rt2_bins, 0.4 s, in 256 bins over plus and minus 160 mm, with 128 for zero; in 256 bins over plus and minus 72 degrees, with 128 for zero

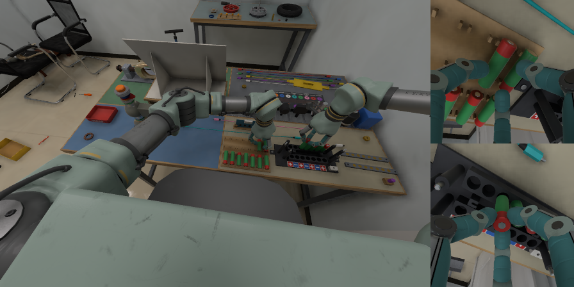R 476 -338 99, 0 1 -100, 1 -100 -1, 13, tips 0 -15 146, 13 7 147, -12 7 146. L 470 -156 41, 0 -20 -98, 87 -48 10, 33, tips 0 25 147, 21 -12 146, -21 -12 146. Base. Camera 94 7 616, 51 8 -86, 14 -99 0

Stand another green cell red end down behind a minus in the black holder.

0 128 127 118 128 128 128 254 128 128 128 128 128 128 128 128 128 128 127 118 128 128 128 212 128 123 128 126 129 128 131 130 128 128 128 128
